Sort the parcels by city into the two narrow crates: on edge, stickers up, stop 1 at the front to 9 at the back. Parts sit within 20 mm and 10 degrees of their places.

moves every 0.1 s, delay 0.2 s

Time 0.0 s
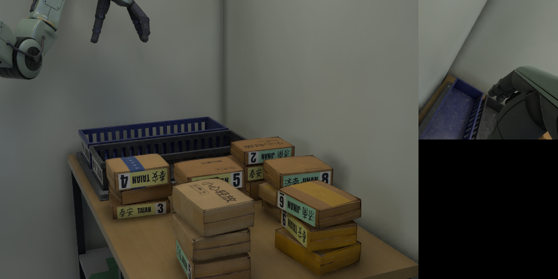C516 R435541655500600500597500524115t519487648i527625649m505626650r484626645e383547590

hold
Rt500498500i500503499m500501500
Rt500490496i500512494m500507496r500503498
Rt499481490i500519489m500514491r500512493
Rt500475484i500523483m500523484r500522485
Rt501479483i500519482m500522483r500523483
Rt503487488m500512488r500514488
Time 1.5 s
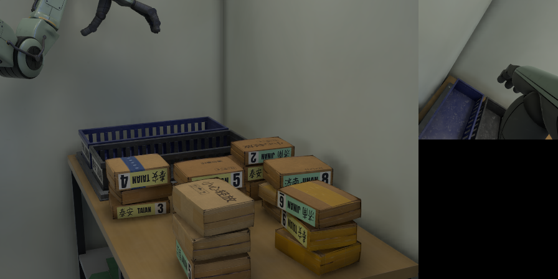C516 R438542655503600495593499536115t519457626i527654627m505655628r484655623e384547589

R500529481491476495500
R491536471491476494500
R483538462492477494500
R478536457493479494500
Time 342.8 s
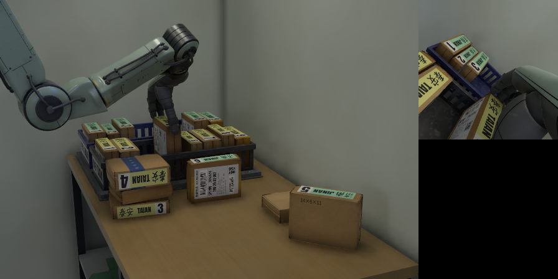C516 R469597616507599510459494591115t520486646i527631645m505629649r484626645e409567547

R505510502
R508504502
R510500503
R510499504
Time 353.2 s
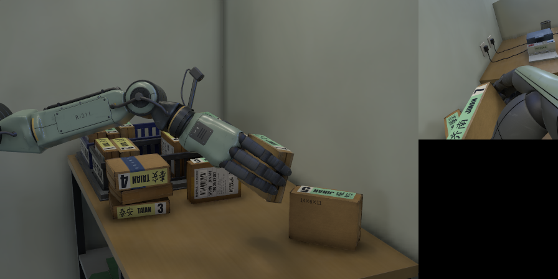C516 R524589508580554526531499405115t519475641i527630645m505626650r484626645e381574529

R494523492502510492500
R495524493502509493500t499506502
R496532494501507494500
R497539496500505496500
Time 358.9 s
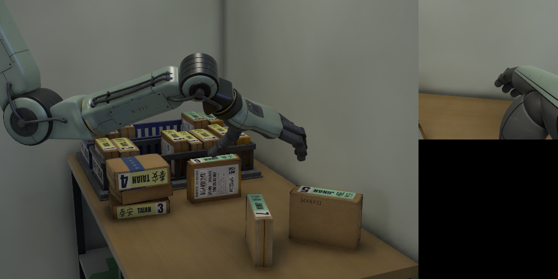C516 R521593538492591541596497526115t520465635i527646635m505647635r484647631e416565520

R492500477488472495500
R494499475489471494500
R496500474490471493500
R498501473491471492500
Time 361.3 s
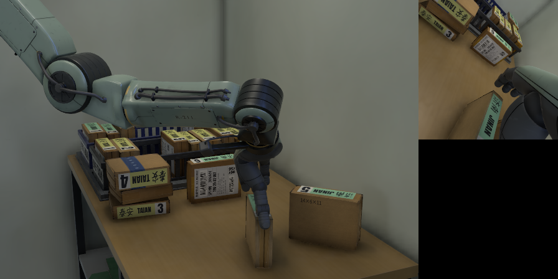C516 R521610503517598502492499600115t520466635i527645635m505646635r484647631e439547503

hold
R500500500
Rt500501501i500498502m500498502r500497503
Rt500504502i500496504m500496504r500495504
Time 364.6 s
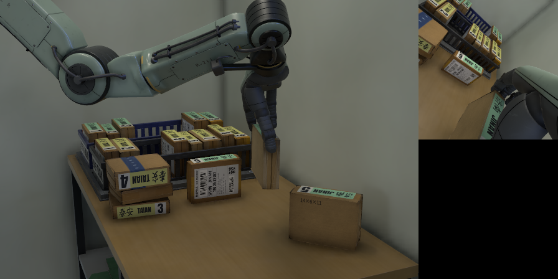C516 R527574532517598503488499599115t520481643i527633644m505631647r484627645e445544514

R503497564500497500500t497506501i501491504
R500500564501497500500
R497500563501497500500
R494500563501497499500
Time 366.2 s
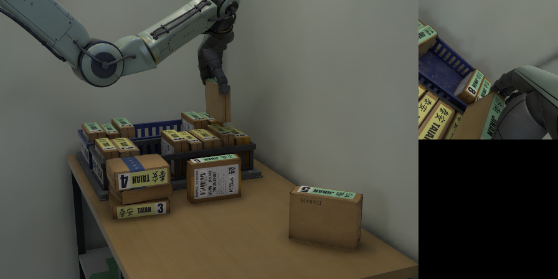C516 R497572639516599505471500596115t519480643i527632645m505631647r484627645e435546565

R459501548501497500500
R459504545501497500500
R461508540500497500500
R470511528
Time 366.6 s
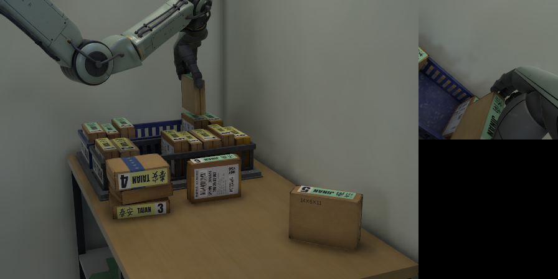C516 R481573658516598506467500594115t519480643i527632645m505631647r484627645e426548575

R481510517501499500500
R491506507
hold
hold
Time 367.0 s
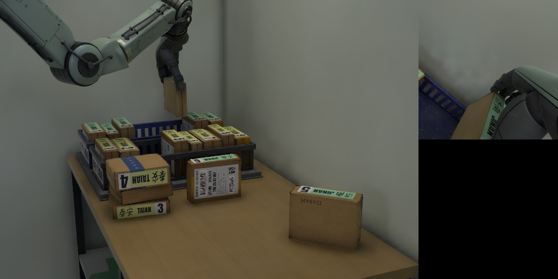C516 R471577667516598506465500594115t519480643i527632645m505631647r484627645e421549578

hold
R500502500
R499507500t500506502i499491503m500491502
R498515500500500501500
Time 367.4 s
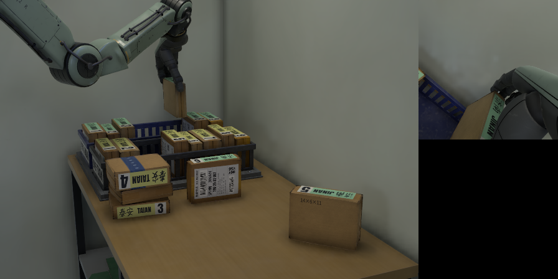C516 R471578667516598507465499594115t519480643i527632645m505631647r484627645e421549578

R498523500
R500528500
R500532500
R499533500
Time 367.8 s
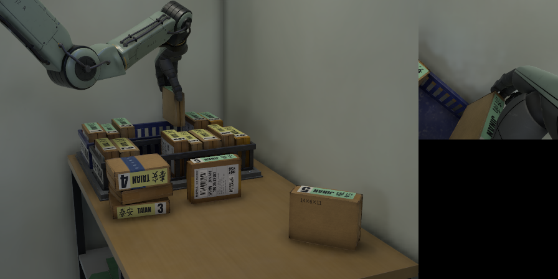C516 R471587667515599507465499594115t521480643i526632645m505630648r484627645e419551576

R499533501500499500500
R500530502
R501525503
R503517503t497507502i500491503m501491502
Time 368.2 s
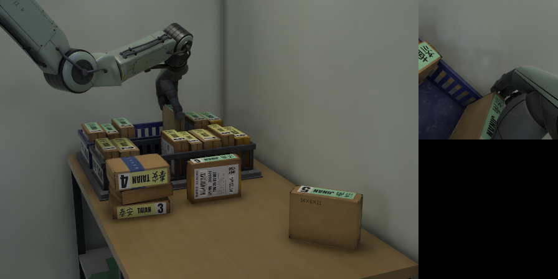C516 R471604667515599506464499593115t521480643i526632645m505630648r484627645e418552575

R506508503
R509502503
R510500503
R510499503
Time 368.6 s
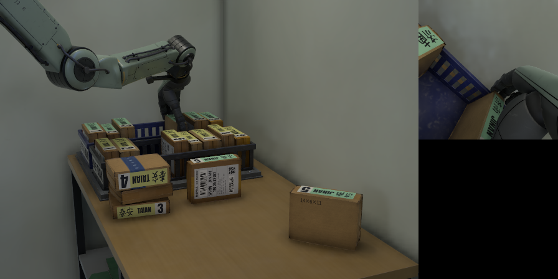C516 R473607669515599507464499593115t520480644i527632645m505631648r484627645e420550577

R509499502
R507500500
R504500499
R504501497
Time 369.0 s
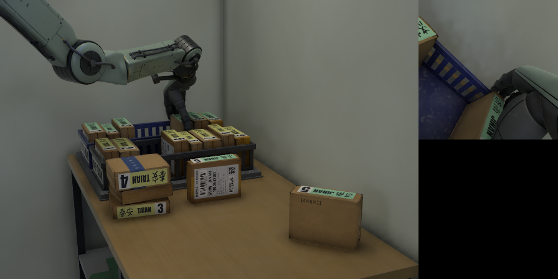C516 R476607670515599507464499593115t521480644i527632645m506631648r484627645e423547578

R504502496
R503502496
R503501496t497506501i499489504m499488502
hold
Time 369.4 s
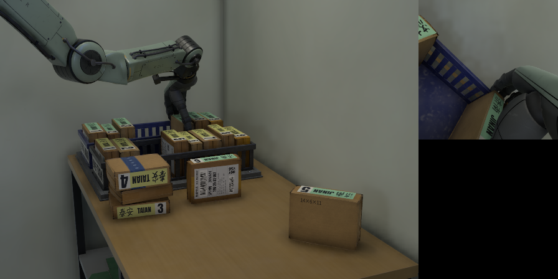C516 R477607669515599507464499593115t521481644i527633644m506633648r484627645e423548578

hold
Rt497504500i500490503m500490501
R504500497t499501500i500497501m500497500
Rt500499500i500501500m500501500
R503499497i499501500r500501500
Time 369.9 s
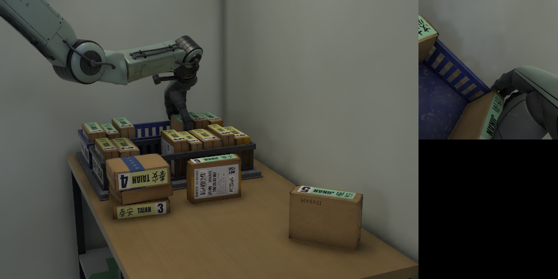C516 R477607669515599507464499593115t522481643i528635644m506634647r484628645e423547578

R502498498t499499500i499499500m499500500r500501499
R501498498t499499499i499499500m500500499r500501499
Rt496497497i500501498m500503497r500502498
Rt502493495i500506495m500507494r500508495
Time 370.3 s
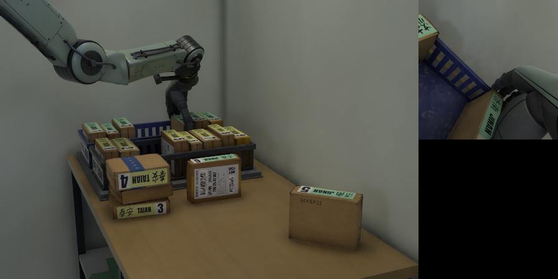C516 R478607668515599507464499593115t521479643i528637643m506635647r484631644e424548578

Rt500491495i500507494m499507493r500513491
Rt497496497i500504497r500508494
Rt498499499i499500500m500501498r500504497
hold
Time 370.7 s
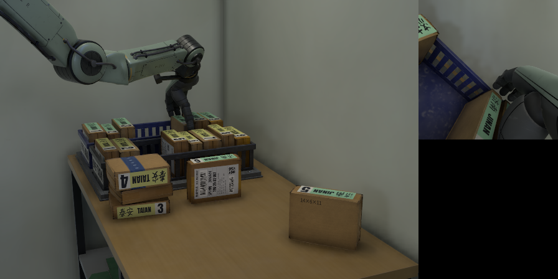C516 R478607668515599507464499593115t519471638i528643638m505642640r484641636e424548578

R500496500i500498501
R500490500
R501482494500503500500
R503475484500509500500
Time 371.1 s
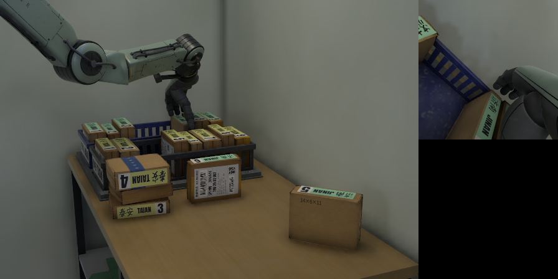C516 R478605668515599507464499593115t519471638i527641639m506642639r484642636e423548578

R506477470500515500500t500499499i500502499m499501499r500501499
R509487458499520500500
R510495450499524500500t500497498i500503498m500502498r500503498
R512499444500527500500t501497499
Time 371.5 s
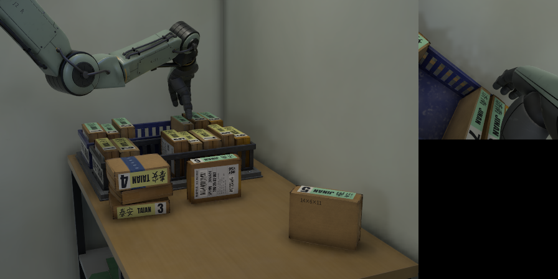C516 R481596656517599503485499599115t519471638i527642638m505643639r484642635e418556569

R513501439500530500500
R514501437499531500500
R514500436499531500500
R515500436499531500500
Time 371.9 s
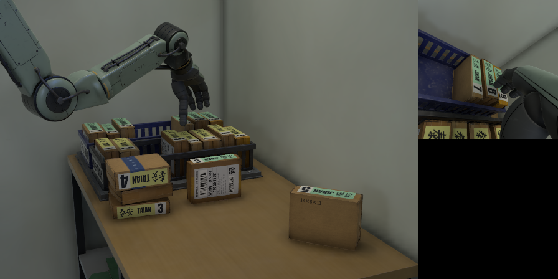C516 R488595626516599496534498594115t520468637i527644637m505644637r484645634e408566553

R515501437498531500500
R515501437498531500500
R515503437499531499500
R514509438499530499500
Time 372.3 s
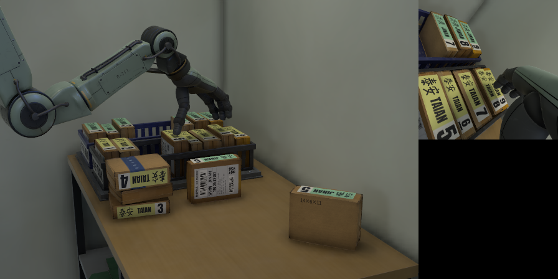C516 R494595602513599489569499572115t520468637i527644637m505644637r484645634e399570543

R512515444498527500500
R509516459498520500500
R506514475499512500500
R503509488499506500500
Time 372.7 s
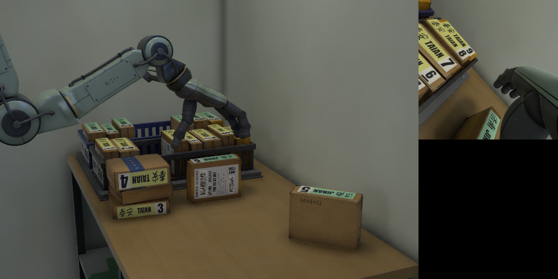C516 R499600578508599485592499540115t520468637i527644637m505644637r484645634e395572538

hold
hold
hold
R501503500
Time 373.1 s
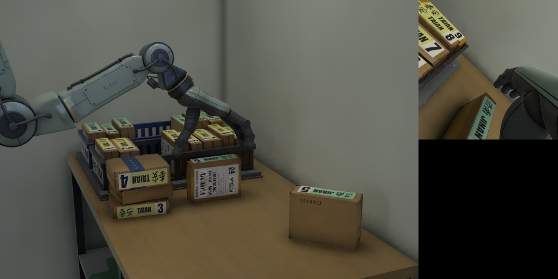C516 R500602575507599484594499535115t520468637i527644637m505644637r484645634e394572538

R501507500
R500513499
R500517499
R501514500
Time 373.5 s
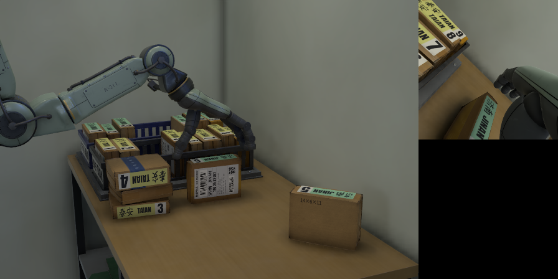C516 R500607575507598484594499535115t520468637i527644637m505644637r484645634e393573537

R501509500499499499500
hold
R500501500500500500500
hold
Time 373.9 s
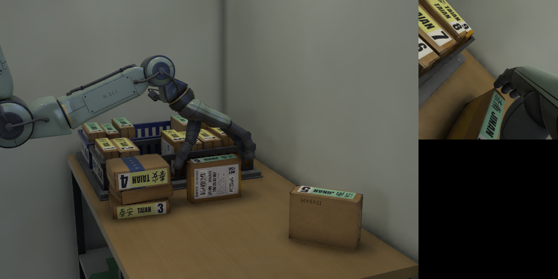C516 R500610575508598483593499536115t520468637i527644637m505644637r484645634e392573537

Rt500504502i500496503m500497503r500495503
Rt500505503i500495504m500496504r500494504
Ri500495504m500495504r500494504
Ri500495504m500494504r500495504
Ri500494504m500494504r500495503
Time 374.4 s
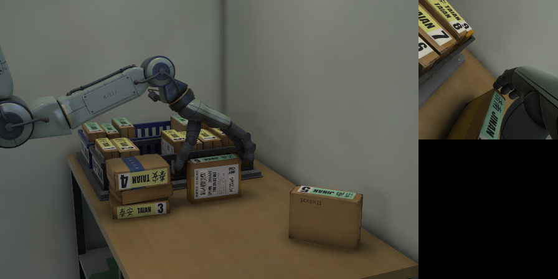C516 R500610575507598483593499536115t520472639i527640640m505641641r484640637e392573537

Rt500502501i500494504m500495504r500495503
Rt500503501i500499500m500495503r499495503
Rt500504502m500494503r499496503
Rt500504502i500501499m500494503r500495503
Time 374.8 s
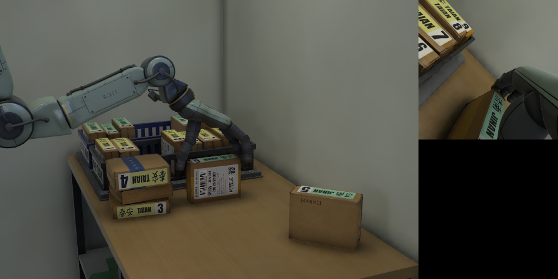C516 R500610575507598484593499536115t520475641i527634644m506633646r484633641e392573537

Rt500504503m500495503r500495503
Rt500501501m499500500r500497501
Rt500505501i500497501m500499499
Rt500511503i500494502m500497500
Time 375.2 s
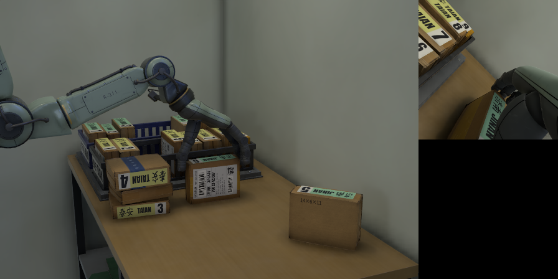C516 R500610575507598483593499536115t520478643i527635643m506629649r484628645e392573537

Rt499514504i500492503m500494501
Rm500492501
Rt499511503i500492503m500490502r500499501
hold
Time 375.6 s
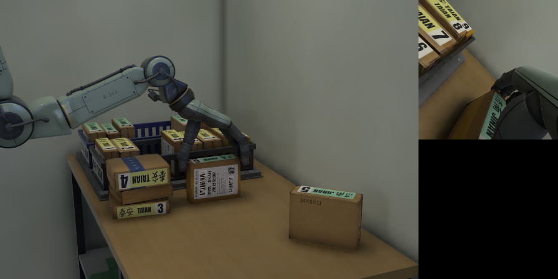C516 R500610575507598483593499536115t520483644i527633644m505631648r484627644e393573537

hold
hold
R500494500
R500485500
R500471501
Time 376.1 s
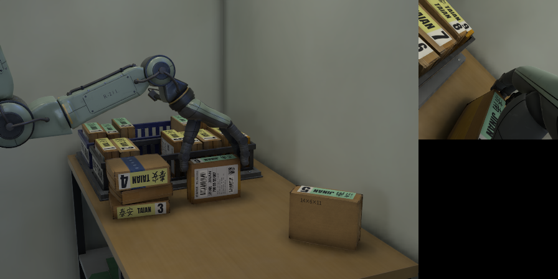C516 R500608575507598483593499536115t520485645i527632644m505631648r484626645e393573537

R499459503500498500500
R495453513500493500500t498507501i499491503m501489502
R489452526500487500500
R483453542500480500500
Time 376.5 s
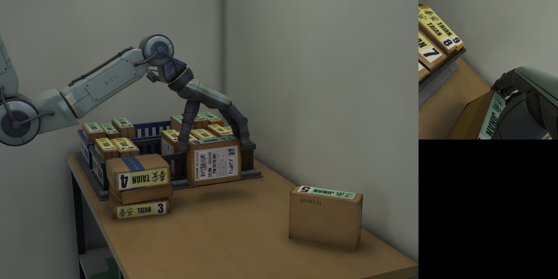C516 R499593578508598484592499540115t520485645i527633644m505631648r484626645e397572539

R478456553500473501500
R476466558500470501500
R475478560500469501500
R475490560500469501500
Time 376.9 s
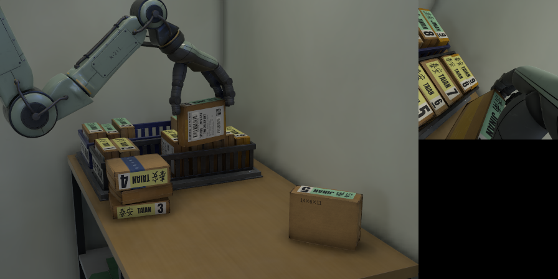C516 R490575599514598487571499571115t520485645i527632644m505631648r484626645e404569547

R475497560500469501500
R475499560501469501500
R475500559501469501500
R476500559501470500500t497506501
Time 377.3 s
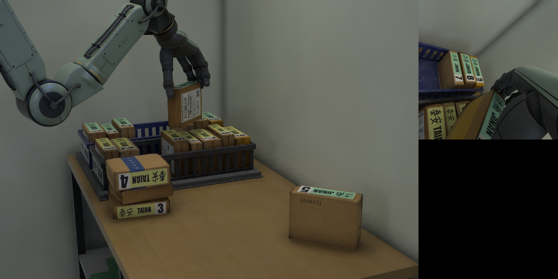C516 R479572625518598494531501595115t520485645i527632644m505631648r484626645e409565556

R476501559501470500500
R476505557501470501500
R478509553501472501500
R484511540501480500500
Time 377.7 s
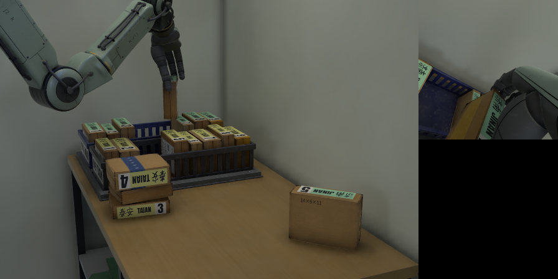C516 R468573651518598502485501599115t520485645i527632644m505631648r484626645e414558568

R490510524501488500500
R495506511501494501500
R498501503
Ri500490504m500488502
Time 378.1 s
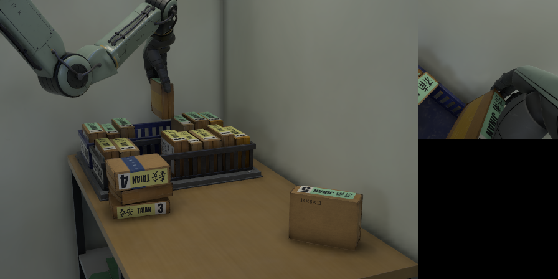C516 R462577663517598505464501593115t520485645i527632644m505631648r484626645e415554575

R500500500501500500500
hold
R500501500
R500506499501499499500
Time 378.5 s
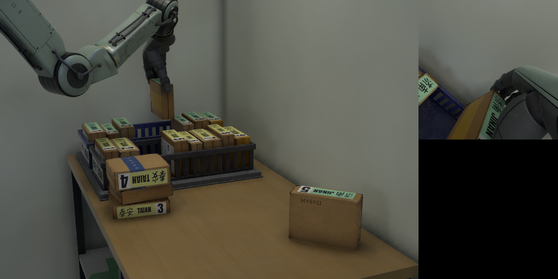C516 R462577663517598506464500593115t520484645i527632645m505630648r484626645e415554574

R500513498
R501522499
R501530499
R500534500
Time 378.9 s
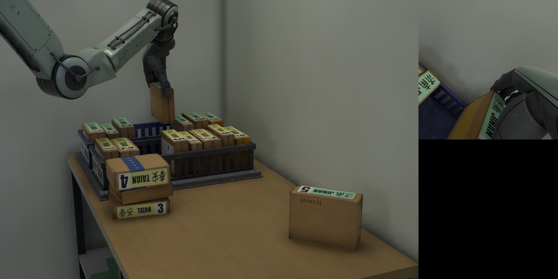C516 R463585663517598507464500593115t519484645i527632645m505630648r484626645e414556573

R499534501501500499500
R498533503
R499531504
R501524504
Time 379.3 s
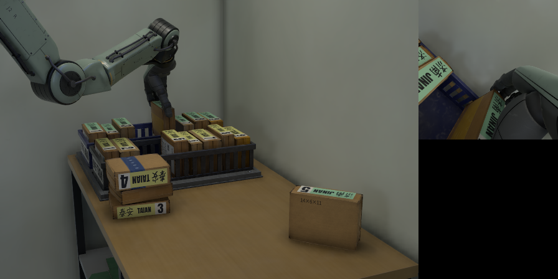C516 R462599663518598508464499593115t519484645i527632645m505630648r484626645e411558570

R504516503
R507507503
R510501503
R511498504
